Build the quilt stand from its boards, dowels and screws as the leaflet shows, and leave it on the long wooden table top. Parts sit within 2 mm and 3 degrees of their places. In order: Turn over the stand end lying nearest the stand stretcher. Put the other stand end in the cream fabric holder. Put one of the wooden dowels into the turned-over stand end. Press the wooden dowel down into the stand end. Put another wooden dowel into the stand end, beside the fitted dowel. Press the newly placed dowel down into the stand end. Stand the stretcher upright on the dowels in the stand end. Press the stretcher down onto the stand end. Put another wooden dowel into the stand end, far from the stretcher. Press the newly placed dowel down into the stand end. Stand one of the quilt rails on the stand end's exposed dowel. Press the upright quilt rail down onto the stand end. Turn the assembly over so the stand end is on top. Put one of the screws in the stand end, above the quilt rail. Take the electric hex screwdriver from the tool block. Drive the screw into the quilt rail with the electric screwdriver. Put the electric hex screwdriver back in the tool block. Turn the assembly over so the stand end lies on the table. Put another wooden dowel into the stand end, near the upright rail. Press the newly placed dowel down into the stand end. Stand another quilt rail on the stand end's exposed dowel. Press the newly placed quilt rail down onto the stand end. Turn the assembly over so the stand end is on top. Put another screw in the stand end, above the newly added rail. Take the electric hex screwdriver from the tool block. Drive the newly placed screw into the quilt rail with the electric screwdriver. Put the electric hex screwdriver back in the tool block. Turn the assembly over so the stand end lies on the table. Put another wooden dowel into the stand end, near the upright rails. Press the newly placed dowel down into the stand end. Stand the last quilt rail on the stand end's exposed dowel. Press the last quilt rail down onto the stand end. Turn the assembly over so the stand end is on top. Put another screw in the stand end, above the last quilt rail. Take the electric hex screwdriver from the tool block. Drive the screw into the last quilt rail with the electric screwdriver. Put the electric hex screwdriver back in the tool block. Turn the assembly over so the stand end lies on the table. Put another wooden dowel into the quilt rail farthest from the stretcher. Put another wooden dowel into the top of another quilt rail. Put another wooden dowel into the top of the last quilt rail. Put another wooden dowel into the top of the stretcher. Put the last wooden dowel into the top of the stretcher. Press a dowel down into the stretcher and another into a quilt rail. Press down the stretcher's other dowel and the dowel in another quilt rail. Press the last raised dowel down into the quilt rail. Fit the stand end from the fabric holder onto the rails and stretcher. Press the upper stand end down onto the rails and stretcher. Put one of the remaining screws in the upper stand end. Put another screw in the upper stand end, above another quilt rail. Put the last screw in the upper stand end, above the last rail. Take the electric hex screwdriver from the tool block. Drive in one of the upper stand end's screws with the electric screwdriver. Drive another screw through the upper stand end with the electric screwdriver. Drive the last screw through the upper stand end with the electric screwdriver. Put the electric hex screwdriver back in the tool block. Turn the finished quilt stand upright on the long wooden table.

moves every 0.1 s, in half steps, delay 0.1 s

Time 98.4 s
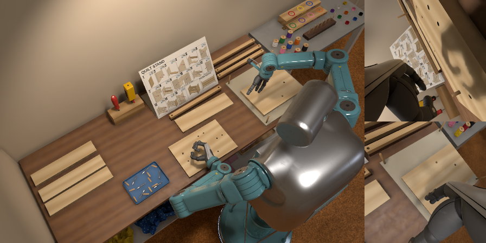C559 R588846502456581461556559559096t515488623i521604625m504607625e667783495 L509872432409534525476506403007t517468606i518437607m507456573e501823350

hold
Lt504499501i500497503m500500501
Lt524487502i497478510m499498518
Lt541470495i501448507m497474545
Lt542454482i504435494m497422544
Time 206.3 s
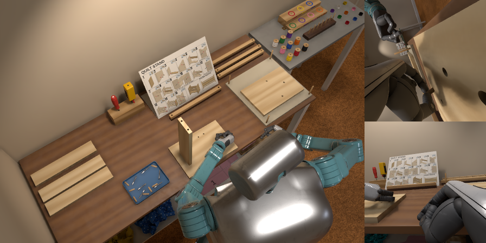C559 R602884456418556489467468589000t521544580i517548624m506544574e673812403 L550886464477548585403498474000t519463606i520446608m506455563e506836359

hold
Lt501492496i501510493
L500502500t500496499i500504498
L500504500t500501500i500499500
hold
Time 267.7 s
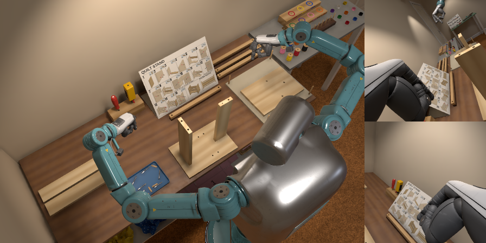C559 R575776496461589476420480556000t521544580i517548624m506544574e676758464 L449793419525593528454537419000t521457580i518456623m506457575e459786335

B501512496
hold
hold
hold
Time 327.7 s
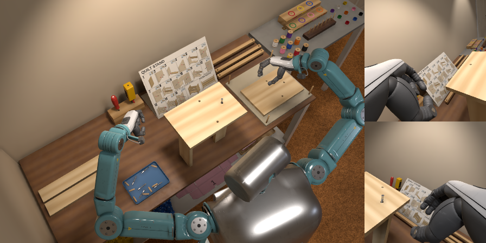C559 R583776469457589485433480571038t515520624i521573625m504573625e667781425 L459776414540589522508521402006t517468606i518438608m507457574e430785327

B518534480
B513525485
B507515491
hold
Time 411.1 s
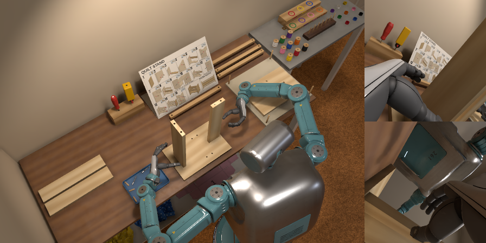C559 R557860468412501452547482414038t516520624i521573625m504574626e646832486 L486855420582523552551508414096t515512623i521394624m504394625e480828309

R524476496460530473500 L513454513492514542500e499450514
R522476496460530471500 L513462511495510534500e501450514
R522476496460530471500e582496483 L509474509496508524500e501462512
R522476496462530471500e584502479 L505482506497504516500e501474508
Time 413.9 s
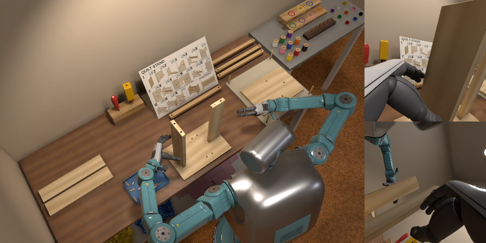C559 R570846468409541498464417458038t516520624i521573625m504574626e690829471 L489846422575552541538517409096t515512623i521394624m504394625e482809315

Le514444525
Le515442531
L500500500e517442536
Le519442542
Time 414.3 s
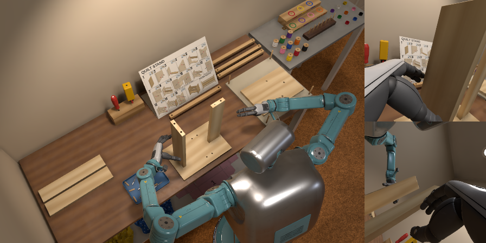C559 R570846468409540498464417458038t516520624i521573625m504574626e690829471 L489846422575552541538517409096t515512623i521394624m504394625e485797321

Le518446544
hold
hold
hold
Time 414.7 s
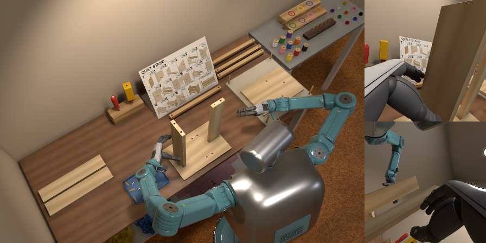C559 R570846468409540498464417458038t516520624i521573625m504574626e690829471 L489846423575552541538517409096t515512623i521394624m504394625e488790326

hold
L498500502
L490500505502496502500
L477500508503488508500
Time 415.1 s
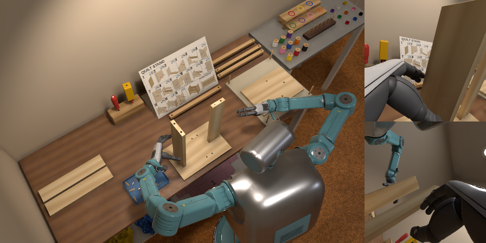C559 R570846468409540498464417458038t516520624i521573625m504574626e690829471 L488846423574552542538518409096t515512623i521394624m504394625e487790326

L465498513505482512500
L452498516505476514500
L438500517505470516500
L428500516502466518500
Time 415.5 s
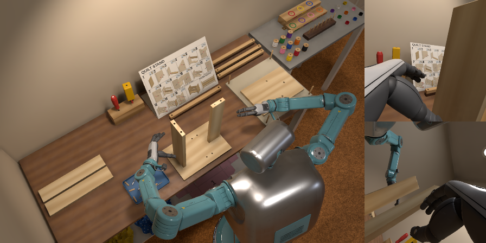C559 R570846468409540498464417458038t516520624i521573625m504574626e690829471 L478846427560558555551525418096t515512623i521394624m504394625e487793323

L421500513502462520500
L413502507498458522500
L410504498494454520500
L410510490489454517500
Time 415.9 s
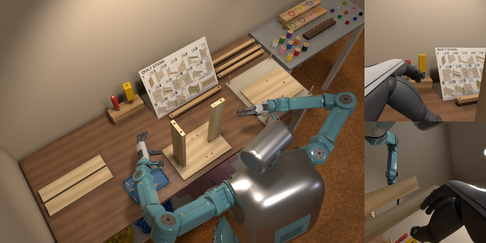C559 R570846468409540498464417458038t516520624i521573625m504574626e690829471 L457847428529566569571533438096t515512623i521394624m504394625e485800318

L415516481483454513500e488548475
L422522473479456508500e486550479
L435528466474462504500e486550481
L447534459468466501500e483550489
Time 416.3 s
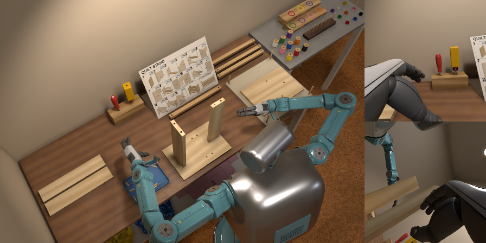C559 R570846468409540498464417458038t516520624i521573625m504574626e690829471 L442852423508577564584530454096t515512623i521394624m504394625e482810314

L464540455462470497500e483548492
L478542452460476493500e482546498
L490544449459482490500e484540503
L500542448457488488500e486536505
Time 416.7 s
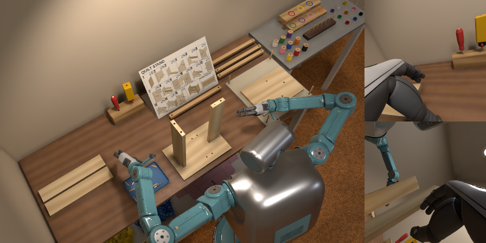C559 R570846468409540498464417458038t516520624i521573625m504574626e690829471 L437861413503591541592514463096t515512623i521394624m504394625e479819313

L510536449457492486500e485532507
L516530451459494486500e485528509
R500500500 L520526454461498487500e485524511
L520522456465502487500e487522513
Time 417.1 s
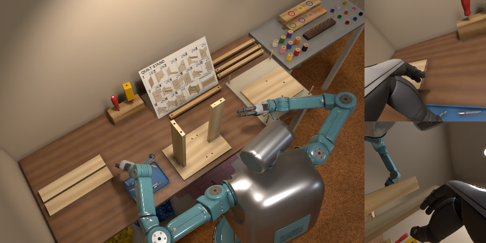C559 R570846468409540498464417458038t516520624i521573625m504574626e690829471 L441868400512599511593492465096t515512623i521394624m504394625e476825314

L519514462471502487500e491516507
L519510469475502490500e491512509
L514506477481502492500e494508505
L509504485488502495500e496508506
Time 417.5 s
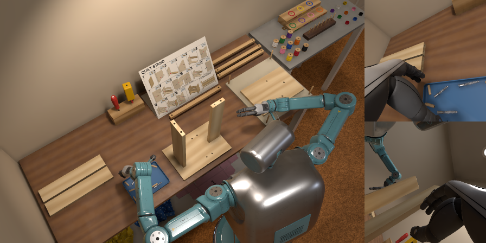C559 R570847468409540498464417458038t516520624i521573625m504574626e690829471 L444870394518598496592482466096t515512623i521394624m504394625e475828316

L505500492494502497500
L502500498
hold
hold
hold
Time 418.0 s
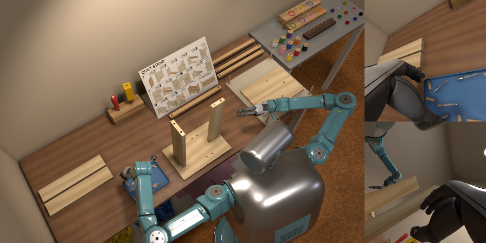C559 R570847468409540498464417458038t516520624i521573625m504574626e690829471 L445870393519598493592480465096t515512623i521394624m504394625e474828316

Li499500500m500513500
Li497500500m500539491
Li496501500m501556468
Li496501500m502546454
Lm502523460
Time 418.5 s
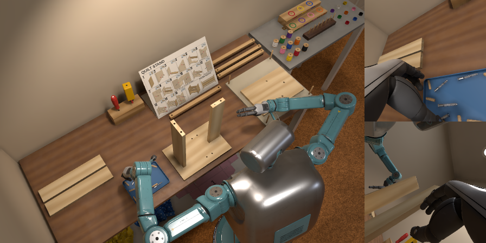C559 R570847468409540498464417458038t516520624i521573625m504574626e690829471 L445870393519598493592480465078t515512623i517394624m505444605e474828316

hold
hold
hold
L500512498t500496501i500504501
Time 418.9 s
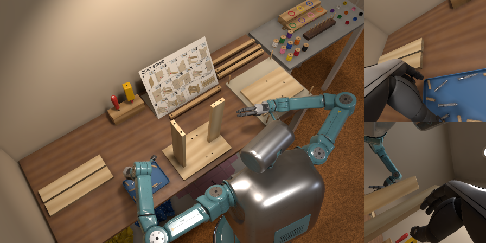C559 R570847468409540498464417458038t516520624i521573625m504574626e690829471 L445870393519598493592480465072t515512623i516394624m506457575e474828316

L500526498t500490501i500509501
L500538500498500498500t500488501i500512501
L502542500i500507500
L500534500t500495500i500506500
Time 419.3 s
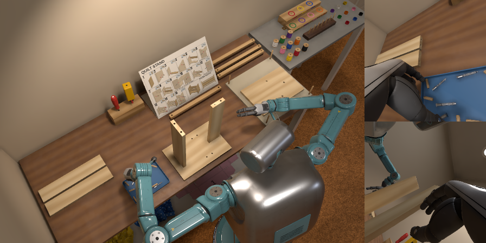C559 R570847468409541498464417458038t516520624i521573625m504574626e690829471 L445877392520598492591478466054t515500624i516406625m506457575e475828316

L500522500t500495501i500506501
L500512500t500484500i500518500m500500497
Lt500499500i499500500m500499500
Lm500500501
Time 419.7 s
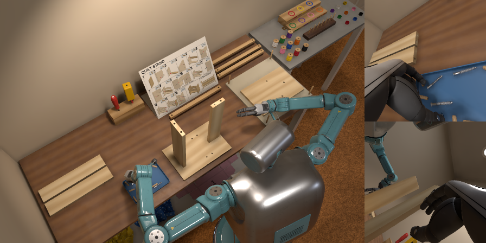C559 R570847468409540498464417458038t516520624i521573625m504574626e690829471 L445880392520598492591478466038t515491625i516418626m506457573e475828316

Lm500500501
Li500497500
L500504500
L498514500502502500500
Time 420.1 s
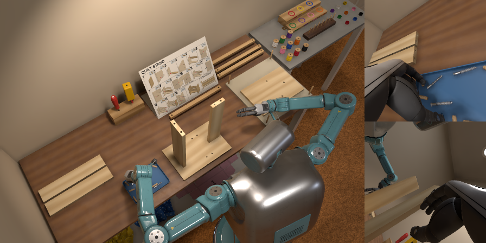C559 R570847468409540498464417458038t516520624i521573625m504574626e690829471 L445880392520598492591479466049t515497625i515410625m506456574e475828316

L496518502502504500500
L496516502500504502500
L498514502
L500512500500502500500
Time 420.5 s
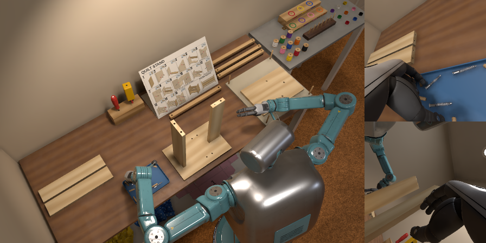C559 R570847468409540498464417458038t516520624i521573625m504574626e690829471 L444884393519598492591479463049t515497625i515410626m506456574e475828316

L500508498
L504504498
L508502497
L515500493
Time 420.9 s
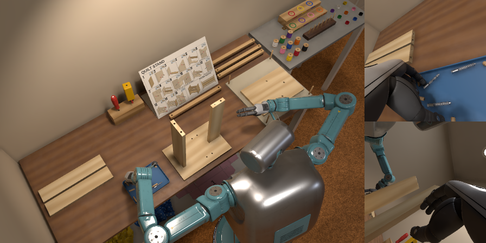C559 R570847468409540498464417458038t516520624i521573625m504574626e690829471 L445885392519598492590479463049t515497625i515410626m506456574e475828315

L519500492
L521500492
L521500492
L521500492
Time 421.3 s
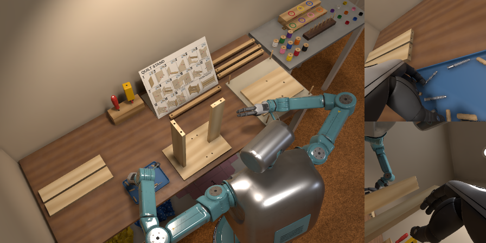C559 R570847468409540498464417458038t516520624i521573625m504574626e690829471 L448885391519598492591480463049t515497625i515409626m506456574e477826313

L517500493
L508498497
L500490500
L498478502i501501500
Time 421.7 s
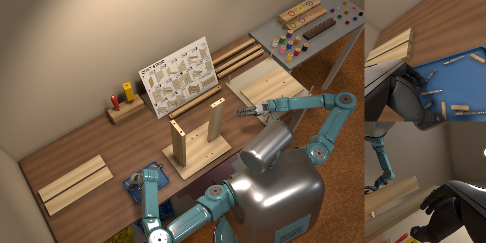C559 R570847468409540498464417458038t516520624i521573625m504574626e690829471 L451885390519598492591479463049t515497625i515409626m506456574e478825312

L498466502i500501500
L498462502
L496468502
hold
